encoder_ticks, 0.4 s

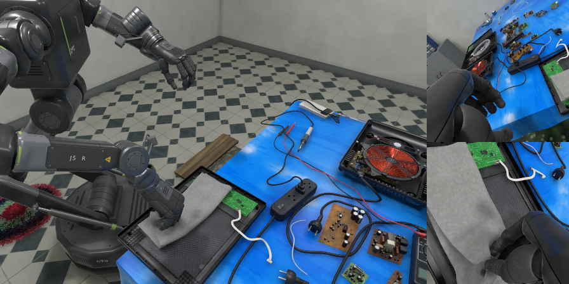R joints 7 88 -36 111 52 -46 56, 345 -458 51, -23 6 -97, 93 -28 -24, 0, tips 18 39 126, 22 55 127, 3 50 126, -13 47 121, -28 49 110. L joints 58 3 -63 117 20 -93 47, 403 -132 266, 21 -15 -97, -79 56 -26, 28, tips 15 -25 124, 21 -68 125, 4 -68 125, -12 -69 122, -28 -71 109. Torso joints 266. Camera 428 -914 667, 8 77 -63, 99 -10 0
2124,3046,1640,3311,2645,1529,2684,0,18,39,126,22,55,127,3,50,126,-13,47,121,-28,49,110,2711,2083,1334,3382,2277,992,2578,28,15,-25,124,21,-68,125,4,-68,125,-12,-69,122,-28,-71,109,266

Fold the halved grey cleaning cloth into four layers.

2154,3027,1663,3284,2677,1480,2674,0,17,60,118,21,42,122,4,43,123,-13,47,121,-28,50,110,2711,2083,1334,3382,2277,992,2578,28,15,-25,124,21,-68,125,4,-69,125,-12,-68,122,-28,-70,110,266
